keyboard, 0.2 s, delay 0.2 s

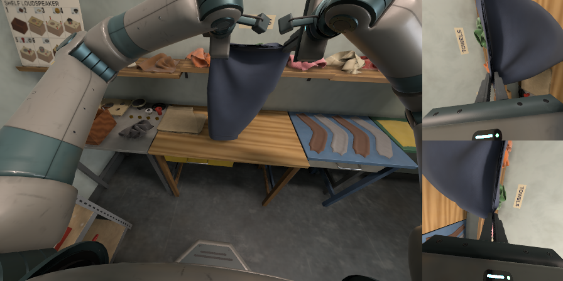R 248 132 527, 9 47 88, 5 -88 47, 5. L 36 133 549, 9 47 88, -4 88 -47, 12. Base. Camera 1433, 0 74 67, 100 0 0

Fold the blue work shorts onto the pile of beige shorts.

R> x5 L> x5 B -7 20 0.0
